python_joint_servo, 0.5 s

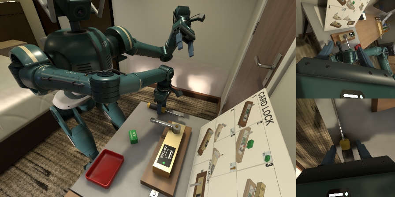R joints 91 -15 -102 72 -85 80 76, 383 159 18, -1 -1 -100, 18 -98 1, 59. L joints 49 55 0 117 -82 93 36, 428 250 312, 49 -65 -58, -38 -76 52, 70. Torso joints 264. Base. Camera 673 -367 524, -47 65 -59, 81 59 1
right.servo_j([1.591, -0.256, -1.773, 1.257, -1.481, 1.392, 1.322])
right.gripper.move(0.059)
left.servo_j([0.863, 0.963, -0.004, 2.046, -1.425, 1.628, 0.624])
left.gripper.move(0.070)
torso.move(0.264)
base.move(0.000, 0.000, 0.000)

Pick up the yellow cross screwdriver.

right.servo_j([1.584, -0.258, -1.780, 1.256, -1.488, 1.382, 1.323])
right.gripper.move(0.019)
